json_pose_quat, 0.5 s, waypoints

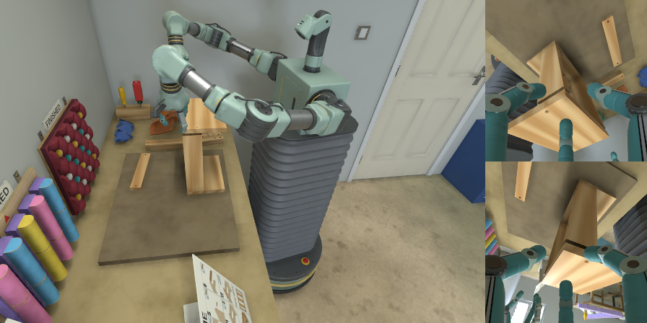R 508 -211 403, 5 49 -87, -97 24 8, 53, tips 0 -36 147, 29 17 147, -29 17 147. L 565 90 402, -7 -28 -96, 97 -24 0, 56, tips 0 38 147, 31 -18 147, -29 -17 147. Base. Camera 650 919 900, -29 -72 -63, -94 32 6
{"right": {"position": [0.508, -0.211, 0.403], "rotation": [0.173, -0.587, 0.768, 0.186], "gripper": 0.053, "thumb": [0.000, -0.036, 0.147], "index": [0.029, 0.017, 0.147], "middle": [-0.029, 0.017, 0.147]}, "left": {"position": [0.565, 0.090, 0.402], "rotation": [0.090, 0.778, 0.611, -0.113], "gripper": 0.056, "thumb": [0.000, 0.038, 0.147], "index": [0.031, -0.018, 0.147], "middle": [-0.029, -0.017, 0.147]}, "base": [0.000, 0.000, 0.000]}

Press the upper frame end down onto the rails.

{"right": {"position": [0.503, -0.165, 0.403], "rotation": [0.031, -0.640, 0.767, 0.030], "gripper": 0.034, "thumb": [0.000, -0.026, 0.146], "index": [0.020, 0.011, 0.147], "middle": [-0.021, 0.012, 0.147]}, "left": {"position": [0.537, 0.049, 0.411], "rotation": [0.012, 0.767, 0.641, -0.015], "gripper": 0.035, "thumb": [0.000, 0.026, 0.147], "index": [0.022, -0.013, 0.147], "middle": [-0.020, -0.012, 0.147]}}
